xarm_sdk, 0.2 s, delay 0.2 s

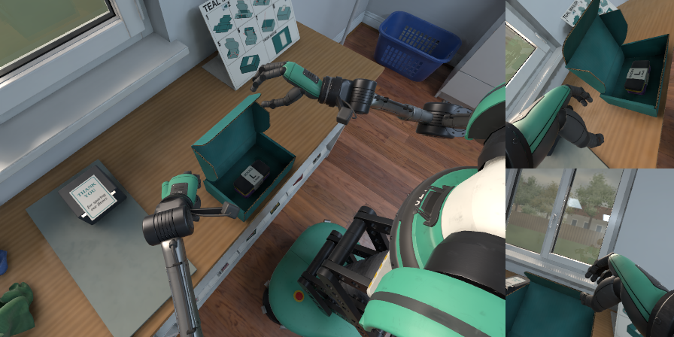R 503 -41 1078, 62 49 -61, 71 0 71, 30, tips 15 24 124, 21 69 125, 4 69 125, -13 70 122, -28 72 109. L 486 224 934, 2 -3 -100, -75 66 -3, 68, tips 15 -5 125, 24 -88 125, 7 -88 125, -10 -40 66, -21 -39 60. Base. Camera 248 317 1545, 27 -37 -89, -77 -64 3
right.set_servo_cartesian([502.8, -40.6, 1077.7, 131.0, -20.6, 111.8])
right.set_gripper_position(267)
right.move_thumb(14.8, 24.1, 124.0)
right.move_index(21.3, 69.2, 125.2)
right.move_middle(4.5, 69.3, 125.0)
right.move_ring(-12.6, 69.6, 121.8)
right.move_little(-27.7, 71.8, 109.2)
left.set_servo_cartesian([486.3, 224.5, 934.2, -178.1, -0.3, -131.4])
left.set_gripper_position(603)
left.move_thumb(15.2, -5.2, 124.6)
left.move_index(24.1, -88.3, 125.3)
left.move_middle(6.5, -88.2, 125.3)
left.move_ring(-9.8, -39.8, 66.0)
left.move_little(-21.0, -38.6, 59.7)
base.move(0.0, 0.0, 0.0)

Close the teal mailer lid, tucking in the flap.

right.set_servo_cartesian([496.0, 14.9, 1074.1, 127.6, -19.2, 112.9])
right.set_gripper_position(265)
right.move_thumb(14.9, 24.2, 124.0)
right.move_index(21.2, 68.5, 125.2)
right.move_middle(4.4, 68.6, 125.0)
right.move_ring(-12.8, 69.1, 122.0)
right.move_little(-27.0, 72.2, 109.1)
left.set_servo_cartesian([554.9, 223.5, 959.2, -179.4, -0.1, -148.9])
left.move_thumb(15.3, -5.2, 124.6)
left.move_index(24.1, -89.2, 125.2)
left.move_middle(6.5, -88.8, 125.3)
left.move_ring(-9.9, -39.7, 65.8)
left.move_little(-20.7, -38.6, 59.7)
